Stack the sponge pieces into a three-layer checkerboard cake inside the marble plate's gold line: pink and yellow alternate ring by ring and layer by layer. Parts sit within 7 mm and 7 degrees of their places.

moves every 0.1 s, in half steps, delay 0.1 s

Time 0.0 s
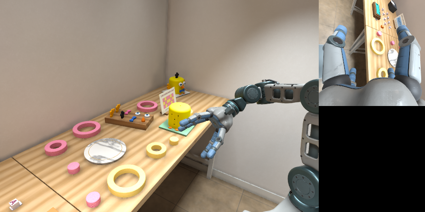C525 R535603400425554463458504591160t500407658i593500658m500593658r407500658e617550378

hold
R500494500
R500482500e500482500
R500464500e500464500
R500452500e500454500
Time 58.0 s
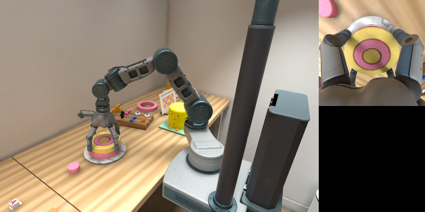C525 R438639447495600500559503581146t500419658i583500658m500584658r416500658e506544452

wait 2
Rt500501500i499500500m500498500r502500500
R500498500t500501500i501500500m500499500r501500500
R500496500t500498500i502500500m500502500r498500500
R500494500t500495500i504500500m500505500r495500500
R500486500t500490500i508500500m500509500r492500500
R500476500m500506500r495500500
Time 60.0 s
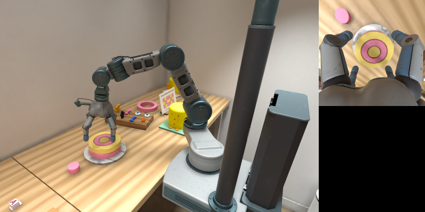C525 R434623443485599500554509584132t500425658i577500658m500576658r423500658e512540451

R449480423501474527500t500512500i488500500m500488500r511500500
R443496418502472522500t500511500i489500500m500488500r510500500
R442516419502470514500t500511500i489500500m500489500r510500500e458524470
R445536424505470503500t500512500i488500500m500488500r511500500
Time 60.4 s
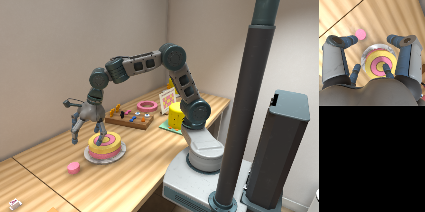C525 R423620426469595496534515593104t500439658i563500658m500563658r435500658e512539447

R453556438507474490500t500505500i489500500m500489500r511500500
R461570451509478479500t500505500i495500500m500495500r510500500
R474570468507482475500i495500500m500496500r505500500
R487560483506486477500t500501500i498500500r501500500
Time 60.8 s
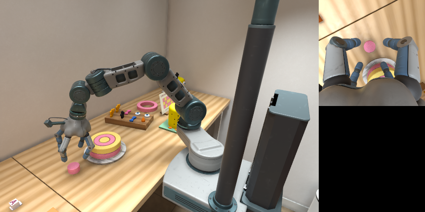C525 R414634413481598496517507598085t500448658i553500658m500552658r447500658e492549437

R496542495504492484500t500505499i492500499m500492499r506500499
R499528498503496489500t500501500i499500500m500499500r502500500
R500512500
Ri502500500r499500500
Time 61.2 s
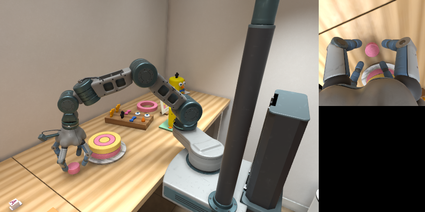C525 R413641412491600498513503599080t500450658i549500658m500549658r450500658e485553435

R500500500t500499500
hold
hold
R499512502t500512500i488500500m500488500r512500500
R497524503
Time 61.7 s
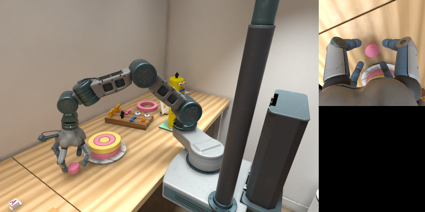C525 R413642412490600498513503599078t500452658i549500658m500548658r451500658e484553435

R497534503t500512500i488500500m500487500r513500500
R499536502t500512500i488500500m500488500r513500500
R501530502t500502499i498500499m500498499r502500499
R501518502t500502499i498500499m500497499r502500499
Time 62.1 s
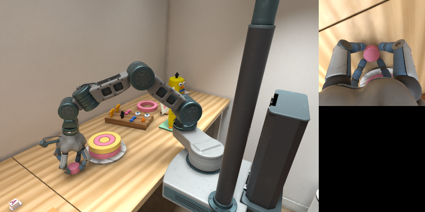C525 R413648413490600498513503599050t500466658i535500658m500535658r465500658e483555435

Rt500502499i498500499m500498499r502500499
Ri497500500r504500500
Rm500497500
hold
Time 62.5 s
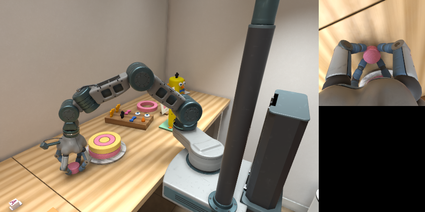C525 R413650413490600498513503599046t500468657i533500657m500533657r467500657e482556434

hold
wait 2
R500492500
R500480500500502500500
R502462501500506500500
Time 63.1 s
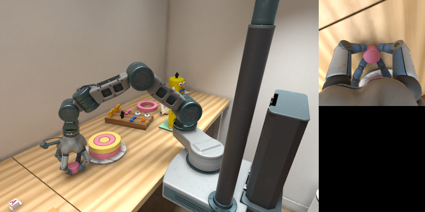C525 R413648413490600498514503599046t500468657i533500657m500533657r467500657e483555435

R506448507500510500500
R514432519500514500500
R524424533499520498500
R537426550499526498500
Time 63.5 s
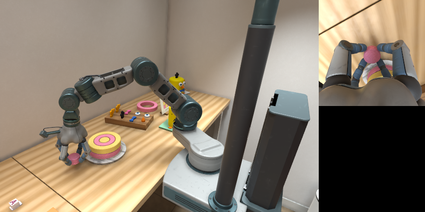C525 R416634417490600499524503597046t500468657i533500657m500533657r467500657e488549437

R547438562500530500500
R554454572500532500500e565472538
R557470577499530498500e561480539
R557486577501528498500e562484534
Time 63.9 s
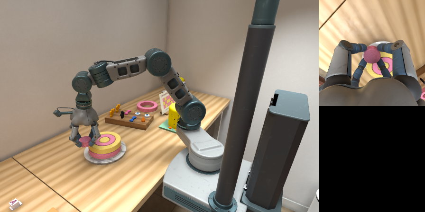C525 R426624431490599501544504589045t500468657i533500657m500533657r467500657e502543445

R556498573502526499500e554484528
R547510562500520500500
R537518548500514500500
R521520529
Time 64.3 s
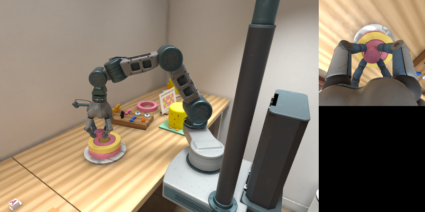C525 R436626445490599502558504582045t500468657i533500657m500533657r467500657e511540450

R510516514499504498500
R504510505
hold
hold
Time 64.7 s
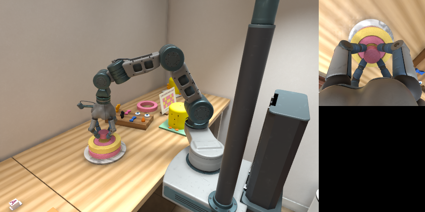C525 R438628447491600502559504581045t500468657i533500657m500533657r467500657e512540451

hold
R500506500
R500512500
R500514500
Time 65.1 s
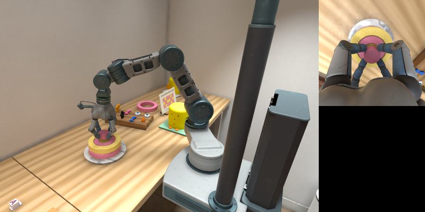C525 R438629447491600502559504581045t500468657i533500657m500533657r467500657e512540451

R500514500
R500512500
R500508500
R500504500
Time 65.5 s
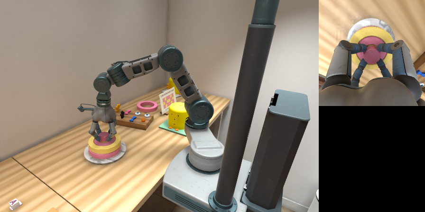C525 R438632447491600502559503581045t500468657i533500657m500533657r467500657e511541451

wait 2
Rm500499500r501500500
R500498500t500491502i509500501m500508501r492500501
R500496500t500475503i525500502m500525502r475500502
R500494500t500466501i535500501m500535500r465500500
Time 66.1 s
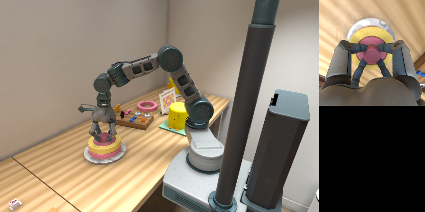C525 R438632447491600502559504581048t500467657i534500657m500533658r466500658e511541451

R500488500t500471499i529500499m500530499r470500499
R500478500501500502500
R505458505502500514500
R515440510501502527500
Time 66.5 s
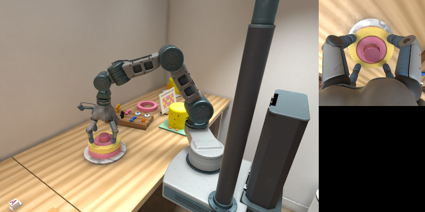C525 R438628447489599503559504581118t500431658i568500658m500568658r432500658e515539451

R538432531501506533500i501500500
R557436552502508535500
R569444568504510536500
R577452572507512538500
